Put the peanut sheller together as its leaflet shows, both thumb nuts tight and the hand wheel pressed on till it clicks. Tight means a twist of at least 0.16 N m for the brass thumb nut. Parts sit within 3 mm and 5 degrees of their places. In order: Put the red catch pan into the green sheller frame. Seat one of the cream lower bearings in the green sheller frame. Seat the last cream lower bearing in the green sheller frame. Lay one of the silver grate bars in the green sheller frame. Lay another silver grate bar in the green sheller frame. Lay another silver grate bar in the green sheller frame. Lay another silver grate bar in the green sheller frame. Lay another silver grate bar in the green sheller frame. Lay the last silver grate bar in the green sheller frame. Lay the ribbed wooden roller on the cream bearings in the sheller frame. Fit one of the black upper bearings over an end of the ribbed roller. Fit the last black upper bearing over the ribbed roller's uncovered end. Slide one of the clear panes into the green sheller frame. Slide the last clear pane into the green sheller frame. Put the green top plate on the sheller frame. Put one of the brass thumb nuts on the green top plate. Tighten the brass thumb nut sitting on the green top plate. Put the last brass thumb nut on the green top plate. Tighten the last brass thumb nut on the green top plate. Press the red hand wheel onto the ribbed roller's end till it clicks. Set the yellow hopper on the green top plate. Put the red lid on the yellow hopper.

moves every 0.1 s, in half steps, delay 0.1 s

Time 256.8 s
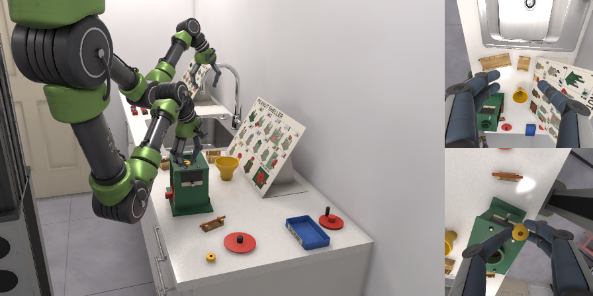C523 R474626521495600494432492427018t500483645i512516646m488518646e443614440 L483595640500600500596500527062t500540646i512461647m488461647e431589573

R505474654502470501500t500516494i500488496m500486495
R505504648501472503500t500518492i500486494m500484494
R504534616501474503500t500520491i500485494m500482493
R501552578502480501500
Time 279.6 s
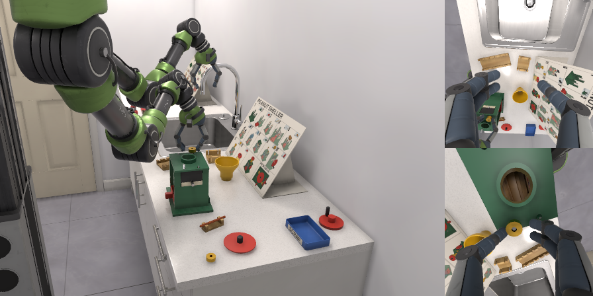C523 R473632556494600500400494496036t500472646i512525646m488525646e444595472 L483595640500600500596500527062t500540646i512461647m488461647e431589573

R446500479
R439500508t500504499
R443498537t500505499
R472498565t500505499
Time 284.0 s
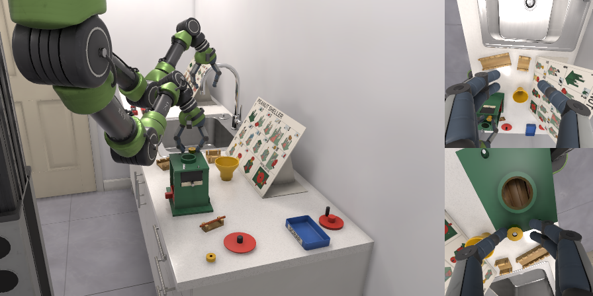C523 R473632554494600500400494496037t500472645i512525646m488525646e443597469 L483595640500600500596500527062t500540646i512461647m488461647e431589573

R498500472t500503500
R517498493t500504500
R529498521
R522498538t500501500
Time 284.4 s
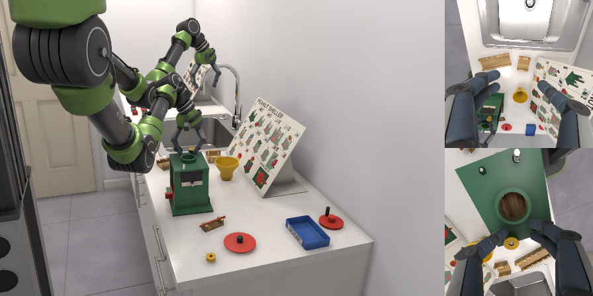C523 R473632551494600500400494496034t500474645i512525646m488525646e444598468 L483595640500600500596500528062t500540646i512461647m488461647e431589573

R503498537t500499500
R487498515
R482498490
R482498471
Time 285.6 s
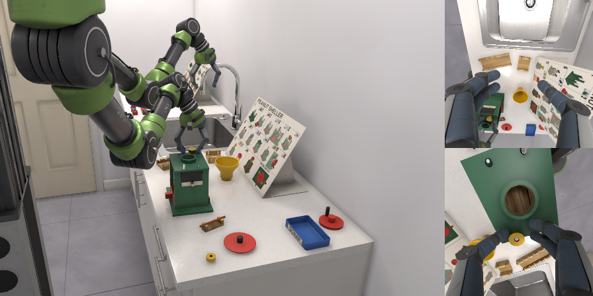C523 R475633555494600499401494491034t500474645i512525646m488525646e445596470 L483595640500600500596500528062t500540646i512461647m488461647e431589573

R499496504504388495500
R498496499503380497500
R498496499503378499500
R500498500503398499500
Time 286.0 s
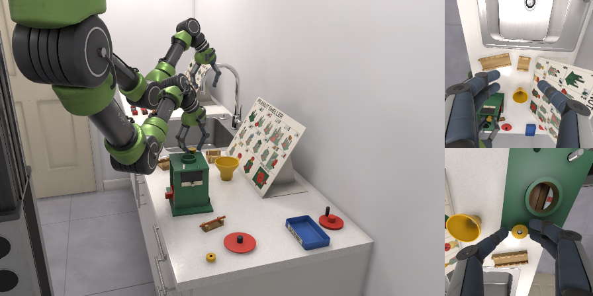C523 R475632556497600497425496434034t500474645i512525646m488525646e446601464 L483595640500600500596500527062t500540646i512461647m488461647e431589573

R500498500503436499500
hold
hold
hold
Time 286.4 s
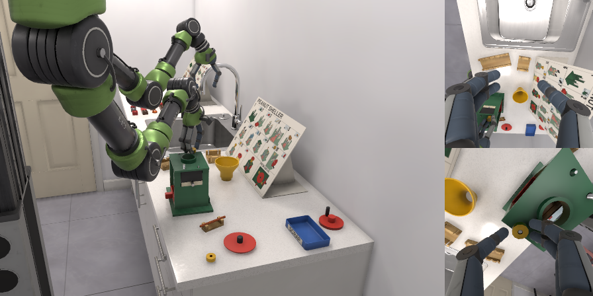C523 R476632557499600497453497412034t500474645i512525646m488525646e447602463 L483595640500600500596500527062t500540646i512461647m488461647e431589573

hold
hold
hold
R499502497t500504500i500496500m500496500
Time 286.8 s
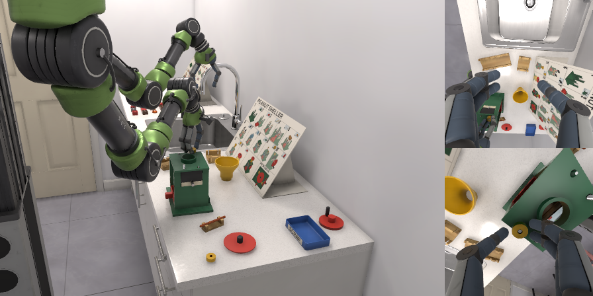C523 R476632557499600497453497412034t500474645i512525646m488525646e447602462 L483595640500600500596500528062t500540646i512461647m488461647e431589573

R499504497
R497504497500502500500t500504500i500496500m500496500
R497502497500508500500t500504500i500496500m500496500
R497500495500534500500t500504500i500496500m500496500
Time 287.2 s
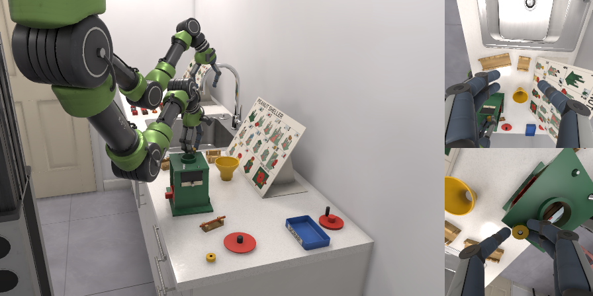C523 R476633557499600497452497412025t500479645i512521646m488521646e447602462 L483595640500600500596500527062t500540646i512461647m488461647e431589573

R499498496500562500500t500504500i500496500m500496500
R499498496500586500500t500499500i500496500m500496500
R501498496500598500500i500501500m500496500
R499498496500602500500t500506498i500497499m500497499
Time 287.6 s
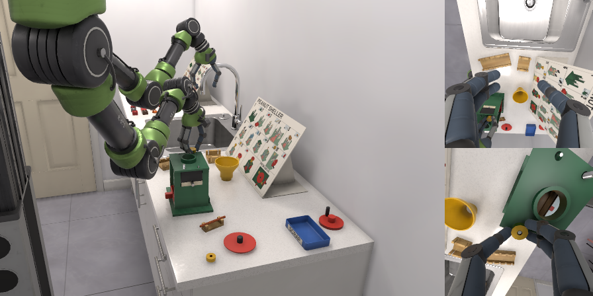C523 R475633556497600498421496439022t500479646i512518647m488518647e445600465 L483595640500600500596500527062t500540646i512461647m488461647e431589573

R501498496501604498500t500519493i500488496m500489496
R501498498501604498500t500528487i500480492m500480491
R499498497501604498500t500529484i500479490m500475488
R497496497501604498500t500528485
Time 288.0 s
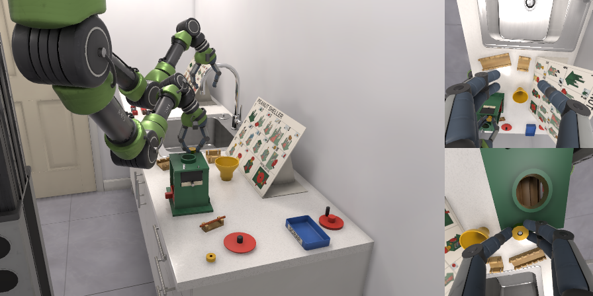C523 R476633556496600500401496486017t500483644i512515646m488518647e444597470 L483595640500600500596500527062t500540646i512461647m488461647e431589573

R497496497501598498500i500479491
R499496497498572499500m500475489
hold
hold
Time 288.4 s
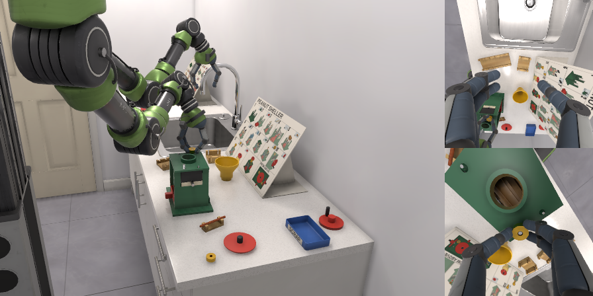C523 R476633556497600501407497537016t500483644i512515645m488518646e445589477 L483595640500600500596500527062t500540646i512461647m488461647e431589573

R501496498500504500500
hold
hold
Rt500514494i500489496m500486495
Rt500499500i500499500m500499500
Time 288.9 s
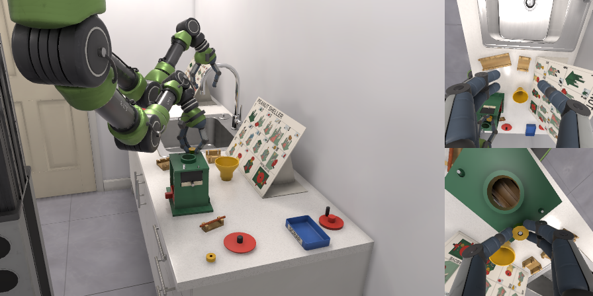C523 R476633556497600501408497539016t500483644i512515645m488518646e445589477 L483595640500600500596500528062t500540646i512461647m488461647e431589573

Rt500499500i500501500m500501500
R499496497t500498500i500502500m500502500
R499494497t500497500i500503500m500503500
R499494497502494501500i500503500m500503500
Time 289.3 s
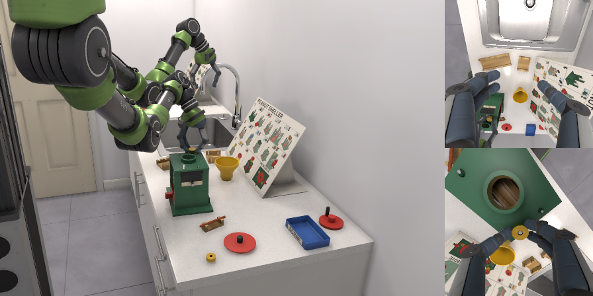C523 R476633556497600501408497539022t500481644i512518646m488521647e445589477 L483595640500600500596500527062t500540646i512461647m488461647e431589573

R498494499502458501500
R498496499500418500500
R498496499500388500500t500499500i500502500
R499498497500374500500t500498500i500503500
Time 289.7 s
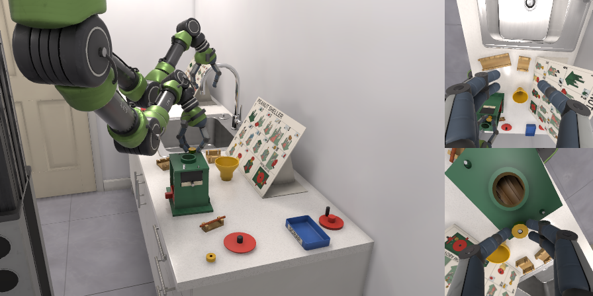C523 R476632556496600500401496513027t500478645i512520646m488523647e444593473 L483595640500600500596500527062t500540646i512461647m488461647e431589573

R499498497501372498500t500497501
R499498497503370499500m500501500
R499498497503370499500
R498498499503376499500
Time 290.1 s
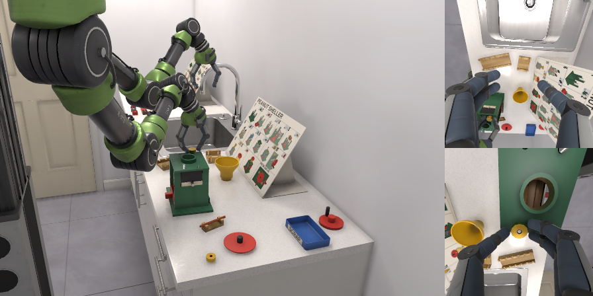C523 R475632556497600497418496444031t500476645i512523646m488524647e445600465 L483595640500600500596500527062t500540646i512461647m488461647e431589573

R500496500503412499500
R501498498503452499500
hold
hold
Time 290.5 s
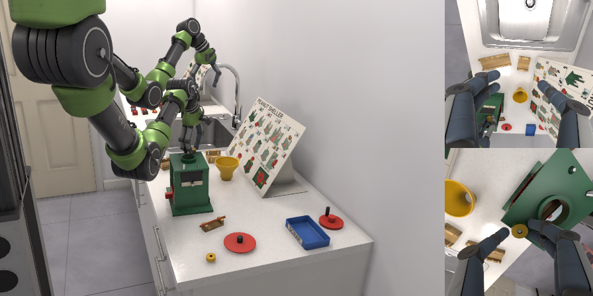C523 R475632557499600497451496413031t500475645i512523646m488524647e447602463 L483595640500600500596500527062t500540646i512461647m488461647e431589573

hold
hold
R499500497t500505500i500496501m500494500
R499502497
R497504497500502500500t500505500i500496500m500494499
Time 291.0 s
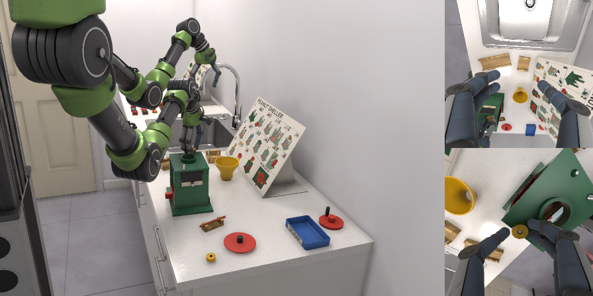C523 R476633557499600497453497412025t500479645i512521647m488521647e447602462 L483595640500600500596500527062t500540646i512461647m488461647e431589573

R497502497500508500500t500505500i500494500m500494500
R499500496500534500500t500505500i500494500m500499500
R499498496500562500500t500499500
R499500496500586500500t500507497i500496498m500494497
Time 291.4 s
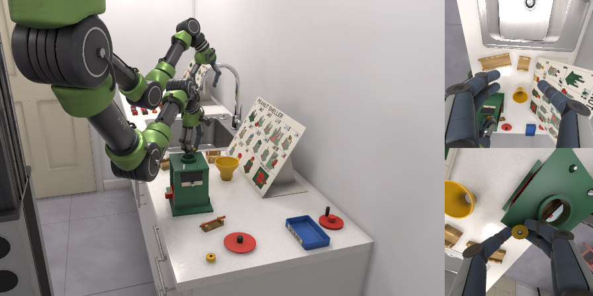C523 R476633556498600497440496420020t500481646i512517647m488519647e446601463 L483595640500600500596500527062t500540646i512461647m488461647e431589573

R499500496500598500500t500518492i500489495m500484494
R499498497501602498500t500528486i500482492m500478491
R499496496501604498500t500531483i500479490m500476489
R499496496501604498500t500529484i500479490
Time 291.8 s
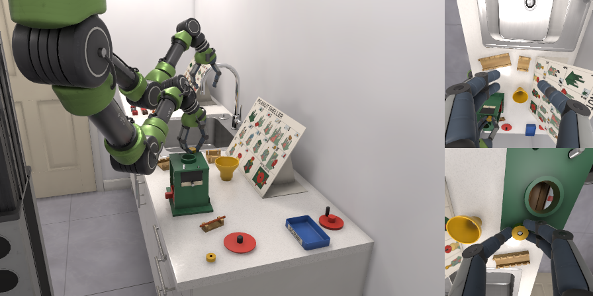C523 R476633556496600499407496464016t500483644i512515646m488517646e444598468 L483595640500600500596500527062t500540646i512461647m488461647e431589573

R497496495501606498500
R497496495501606498500t500528485
R497494497500600500500
R499494497500570500500
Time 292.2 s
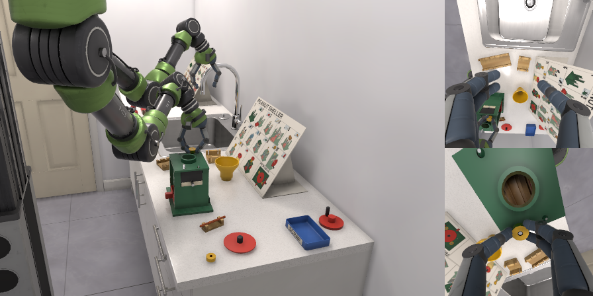C523 R476633556496600501403496523015t500484644i512515646m488517646e445592475 L483595640500600500596500527062t500540646i512461647m488461647e431589573

R499494497498538499500
hold
hold
hold
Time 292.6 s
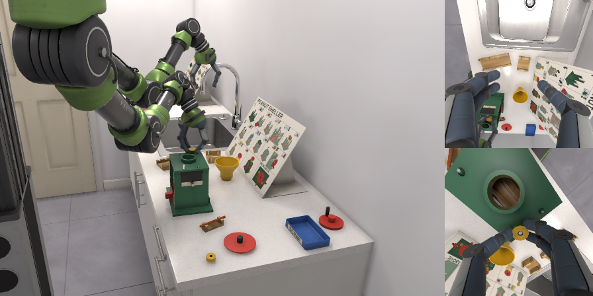C523 R476633556497600501408497539015t500484644i512515646m488517646e445589477 L483595640500600500596500528062t500540646i512461647m488461647e431589573

hold
Rt500515494i500489496m500487496
R499496497500502500500t500499500i500499500m500499500
Rt500499500i500501500m500501500
R499496497t500498500i500502500m500502500
R499494497t500498500i500503500m500503500
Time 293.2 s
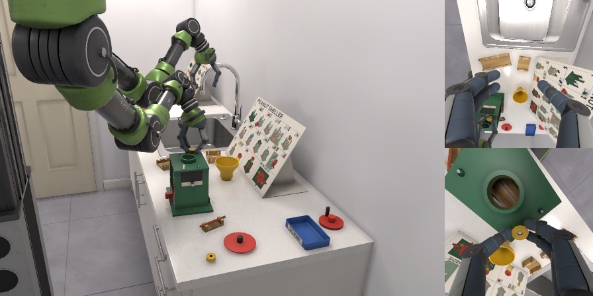C523 R476633556497600501408496539019t500481645i512517646m488518647e445589477 L483595640500600500596500527062t500540646i512461647m488461647e431589573

R499494497500494500500t500496500i500506500m500505500
R499494497502458501500t500495500i500506500
R499496497502418501500i500505500
R499498497501388498500i500502500
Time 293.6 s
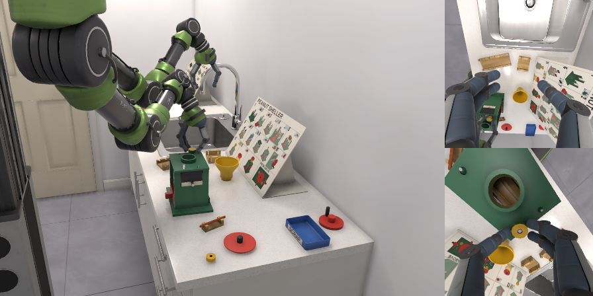C523 R476633556496600501404496528030t500476645i512523647m488523647e445591475 L483595640500600500596500527062t500540646i512461647m488461647e431589573

R499498497501374498500
R499498497501372498500t500500501
R499498497503370499500
R499498497503370499500
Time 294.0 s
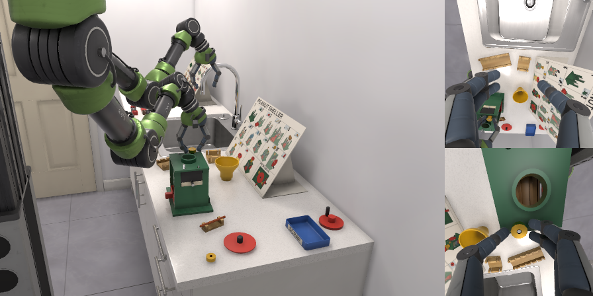C523 R475632556496600498409496460032t500475645i512524647m488524647e445599467 L483595640500600500596500527062t500540646i512461647m488461647e431589573

R498498499503376499500
R500496500503412499500
R501496498503452499500
hold
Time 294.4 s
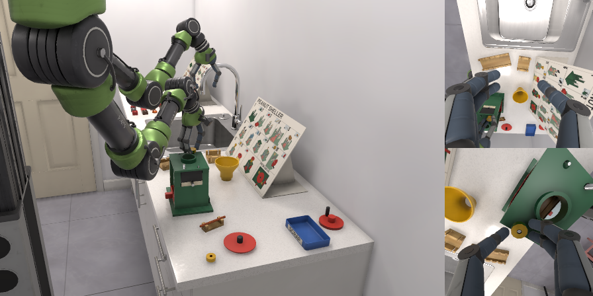C523 R475632557499600497450496414032t500475646i512524647m488524647e447602463 L483595640500600500596500527062t500540646i512461647m488461647e431589573

hold
hold
hold
R499502497t500506500i500495500m500495500
R499504497
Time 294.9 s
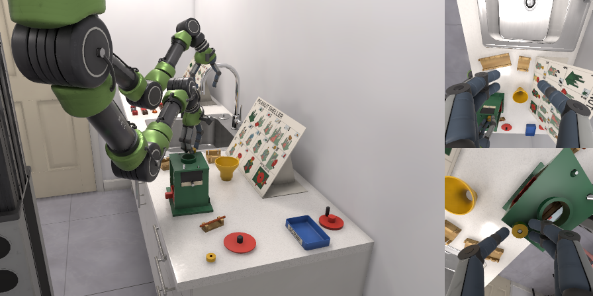C523 R475632557499600497453497412031t500475646i512524647m488523647e447602462 L483595640500600500596500528062t500540646i512461647m488461647e431589573

R499504497500502500500t500506500i500495500m500495500
R497502497500508500500t500506500i500495500m500495500
R497500495500534500500t500501500i500495500m500495500
R499500496500562500500t500506497i500496498m500495498
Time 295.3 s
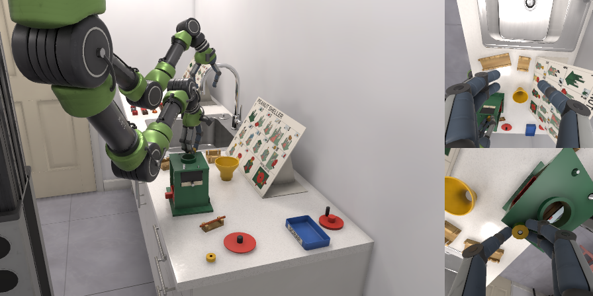C523 R475633557499600497451497413020t500481646i512519647m488518647e446602463 L483595640500600500596500527062t500540646i512461647m488461647e431589573

R499500496500586500500t500519492i500488495m500487495
R499500496500598500500t500530484i500480491m500480490
R499498496500602500500t500531483i500478491m500478490
R497498495500604500500i500478491m500478490
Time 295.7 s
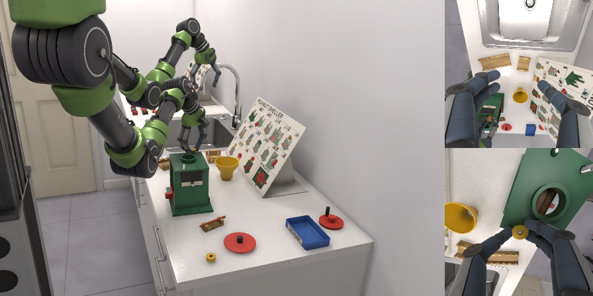C523 R476633556497600498417496445016t500483645i512517646m488516646e445599466 L483595640500600500596500527062t500540646i512461647m488461647e431589573

R497496495501604498500
R497496495501604498500
R497496495501604498500
R497496495498600499500
